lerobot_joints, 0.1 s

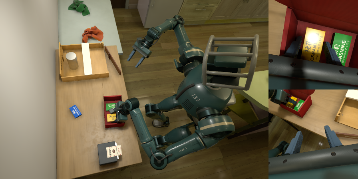R joints 105 94 -87 136 -80 56 2, 389 -255 987, 56 48 -68, 66 -75 1, 57. L joints 68 19 -70 97 -134 95 68, 529 36 830, 44 0 -90, -1 -100 0, 57. Torso joints 278. Base. Camera 582 374 1817, -18 -46 -87, -98 13 14
{"right_j1.pos": 105.0, "right_j2.pos": 94.1, "right_j3.pos": -86.6, "right_j4.pos": 135.9, "right_j5.pos": -79.8, "right_j6.pos": 56.0, "right_j7.pos": 2.2, "right_grip.pos": 52, "left_j1.pos": 68.3, "left_j2.pos": 18.6, "left_j3.pos": -70.2, "left_j4.pos": 97.3, "left_j5.pos": -134.5, "left_j6.pos": 95.2, "left_j7.pos": 67.9, "left_grip.pos": 52, "t1.pos": 277.8, "forward.pos": 0.0, "left.pos": 0.0, "turn_left.pos": 0.0}

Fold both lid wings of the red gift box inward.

{"right_j1.pos": 104.5, "right_j2.pos": 90.5, "right_j3.pos": -86.6, "right_j4.pos": 132.7, "right_j5.pos": -78.2, "right_j6.pos": 56.4, "right_j7.pos": -0.3, "right_grip.pos": 52, "left_j1.pos": 69.0, "left_j2.pos": 18.6, "left_j3.pos": -69.7, "left_j4.pos": 97.5, "left_j5.pos": -133.8, "left_j6.pos": 96.0, "left_j7.pos": 67.9, "left_grip.pos": 52, "t1.pos": 277.8, "forward.pos": 0.0, "left.pos": 0.0, "turn_left.pos": 0.0}
